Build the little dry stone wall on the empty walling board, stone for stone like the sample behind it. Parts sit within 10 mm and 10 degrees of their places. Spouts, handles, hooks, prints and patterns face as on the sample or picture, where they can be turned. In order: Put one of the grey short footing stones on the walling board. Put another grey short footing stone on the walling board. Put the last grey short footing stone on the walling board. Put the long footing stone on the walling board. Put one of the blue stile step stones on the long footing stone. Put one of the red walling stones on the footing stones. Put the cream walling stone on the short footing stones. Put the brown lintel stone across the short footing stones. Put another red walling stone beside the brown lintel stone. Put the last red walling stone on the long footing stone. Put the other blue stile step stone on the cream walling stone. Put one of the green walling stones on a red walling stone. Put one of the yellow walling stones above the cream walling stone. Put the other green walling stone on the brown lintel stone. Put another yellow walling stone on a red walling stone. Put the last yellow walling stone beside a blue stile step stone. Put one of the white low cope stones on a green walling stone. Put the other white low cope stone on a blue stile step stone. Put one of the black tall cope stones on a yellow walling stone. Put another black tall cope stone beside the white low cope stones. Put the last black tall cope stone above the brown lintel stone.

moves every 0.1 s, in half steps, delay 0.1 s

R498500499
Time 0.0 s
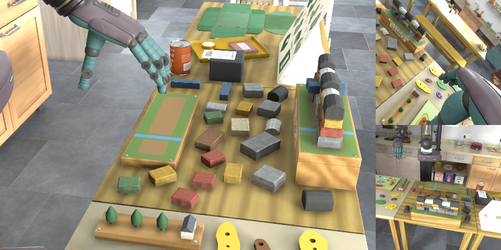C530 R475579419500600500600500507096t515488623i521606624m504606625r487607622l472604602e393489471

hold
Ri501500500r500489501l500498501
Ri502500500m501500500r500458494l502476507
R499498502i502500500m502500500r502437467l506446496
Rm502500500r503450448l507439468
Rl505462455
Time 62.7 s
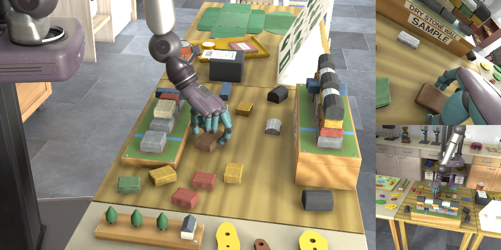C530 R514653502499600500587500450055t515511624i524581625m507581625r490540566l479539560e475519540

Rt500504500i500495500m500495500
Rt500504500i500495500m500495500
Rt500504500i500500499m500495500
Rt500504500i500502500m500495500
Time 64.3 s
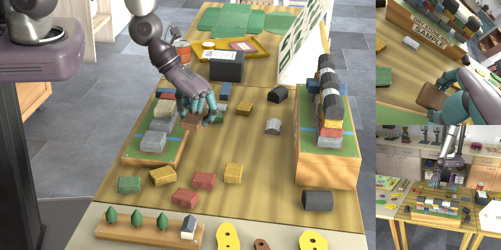C530 R500636501500600500594500466040t515519624i524573625m506574625r491540558l479540553e453501530

R400478494500474500500e435472459
R424498496502480501500t503531491r499501499l500501499e470490470
R449508499502486501500e494502476
R472510500e504506485
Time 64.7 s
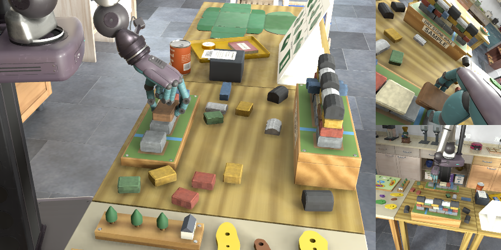C530 R485633500500600500598500479040t515519624i524573625m506574625r490541557l478541552e446497524

R486506501r500502499e504504493
Re500502497
hold
hold
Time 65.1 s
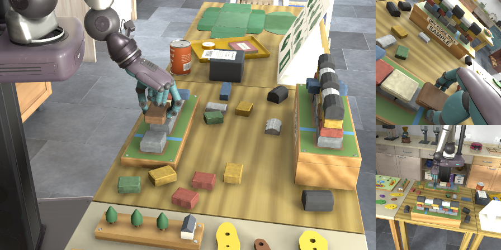C530 R483634500500600500598500481040t515519624i524573625m506574625r490543556l478542551e447498523

R498510499500502500500
R499522502
R499534502498502499500
R500538503
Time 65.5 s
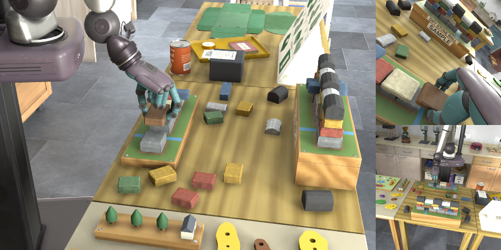C530 R483637500500600500598500481040t515519624i524573625m506574625r490543556l478542551e451500522

R499532502
R499524502
hold
hold
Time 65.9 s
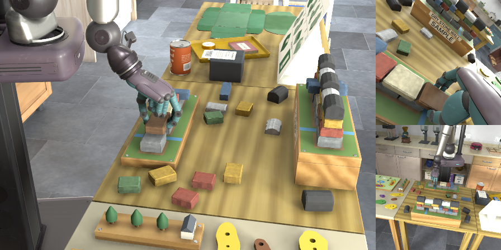C530 R483642500500600500598500480040t515519624i524573625m506574625r490543556l478542551e458505521

R499500502
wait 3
Rt502516497i499492499m500492498
Rt499500500i500499500m500499500
R498498499t500498500i500502500m500502500
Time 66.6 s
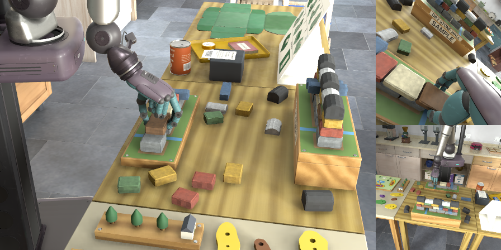C530 R483642500500600500598500480041t515517624i524574625m507574625r490543556l478542551e458505521

R497496500t500496500i500504500m500504500
R498484499t500491500i500511500m500510500r500499502l500499501
R501472496t500485500i500515500m500515500r500497503l500500503
R511458478500502500500t500489500i499511500m500511500r500499505l500499503
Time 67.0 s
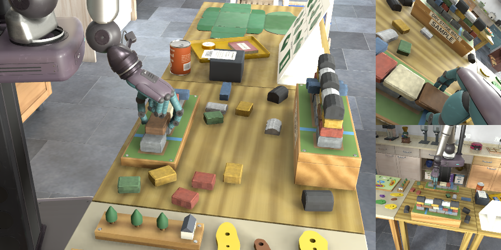C530 R483640500500600500598500480062t515508625i524585626m507584626r490542558l478541552e455503522

R525454455t500495500r500499503l501498506
R543466424500504500500r500501505
R555484400t500501500r500499505l500500503
R565506385500504500500l500500502
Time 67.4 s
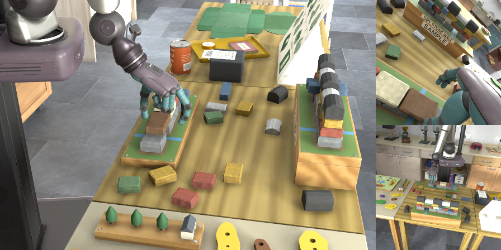C530 R489634491500600500598500479072t515503625i523590625m507590625r490541564l479539558e449500519

R568522379500504500500r500500502
R567534381500504500500r500500501
R565540385500504500500
R558542397500504500500
